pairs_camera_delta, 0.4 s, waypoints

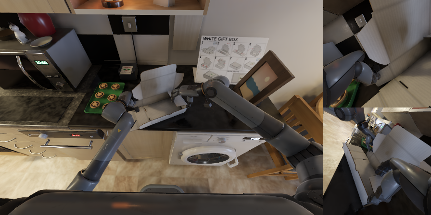R 100 -27 657, -20 54 82, -87 -48 10, 71, tips 15 0 123, 27 85 125, 6 88 125, -13 40 67. L -160 -31 700, 20 26 94, 16 94 -30, 0, tips 15 -44 121, 24 -57 126, 6 -55 125, -14 -43 56. Base. Head 1 52. Camera 590, 0 -61 -79

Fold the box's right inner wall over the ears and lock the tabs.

R: position x=+2 y=-8 z=+3 rotation rx=-2.1 ry=+3.1 rz=-10.8 grip=-44 thumb thumb_x=+3 thumb_y=+23 thumb_z=-1 index index_x=-1 index_y=-9 index_z=-1 middle middle_x=+0 middle_y=-12 middle_z=-1 ring ring_x=+0 ring_y=+0 ring_z=-3 | L: position x=+1 y=+2 z=+5 rotation rx=-0.4 ry=+0.0 rz=+0.2 thumb thumb_x=+5 thumb_y=-28 thumb_z=-15 index index_x=-2 index_y=+21 index_z=-9 middle middle_x=+0 middle_y=+13 middle_z=-6 ring ring_x=+0 ring_y=+0 ring_z=+0 | base forward=+0 left=+0 turn_left=-0.1
